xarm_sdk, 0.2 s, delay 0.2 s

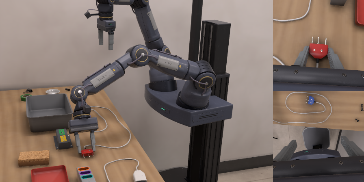R 441 -70 347, 0 0 -100, 0 -100 0, 110. L 677 305 22, 7 57 -82, 99 -12 0, 45. Camera 1097 1518 710, -44 -84 -33, -89 45 3
right.set_servo_cartesian([440.5, -69.5, 346.7, 180.0, 0.1, -0.1])
right.set_gripper_position(850)
left.set_servo_cartesian([677.0, 305.0, 21.6, 179.8, -35.0, 83.2])
left.set_gripper_position(351)

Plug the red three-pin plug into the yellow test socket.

right.set_servo_cartesian([440.4, -69.6, 346.8, 180.0, 0.1, -0.1])
left.set_servo_cartesian([675.9, 299.0, 39.9, 179.9, -31.8, 72.6])
left.set_gripper_position(333)
